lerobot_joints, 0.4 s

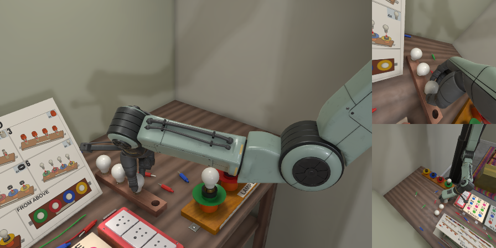R joints -4 24 72 -36 -87 74, 681 -76 919, 0 0 -100, 32 -95 0, 37, tips 20 28 148, 31 84 150, 8 84 150, -13 49 76. Torso joints 787. Base. Camera 347 495 1447, 28 -83 -48, -95 -32 1
{"j1.pos": -3.6, "j2.pos": 24.3, "j3.pos": 72.5, "j4.pos": -35.5, "j5.pos": -86.7, "j6.pos": 73.9, "grip.pos": 32, "thumb_x.pos": 19.8, "thumb_y.pos": 27.7, "thumb_z.pos": 148.4, "index_x.pos": 30.6, "index_y.pos": 84.4, "index_z.pos": 149.8, "middle_x.pos": 7.9, "middle_y.pos": 83.7, "middle_z.pos": 149.5, "ring_x.pos": -13.3, "ring_y.pos": 48.6, "ring_z.pos": 76.0, "t1.pos": 787.1, "forward.pos": 0.0, "left.pos": 0.0, "turn_left.pos": 0.0}

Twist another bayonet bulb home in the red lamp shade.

{"j1.pos": -2.6, "j2.pos": 21.4, "j3.pos": 81.7, "j4.pos": -34.4, "j5.pos": -89.0, "j6.pos": 66.3, "grip.pos": 19, "thumb_x.pos": 20.7, "thumb_y.pos": 43.8, "thumb_z.pos": 144.4, "index_x.pos": 29.6, "index_y.pos": 74.4, "index_z.pos": 147.8, "middle_x.pos": 8.0, "middle_y.pos": 73.7, "middle_z.pos": 146.5, "ring_x.pos": -13.3, "ring_y.pos": 49.7, "ring_z.pos": 71.3, "t1.pos": 787.0, "forward.pos": -0.1, "left.pos": 0.0, "turn_left.pos": 0.0}
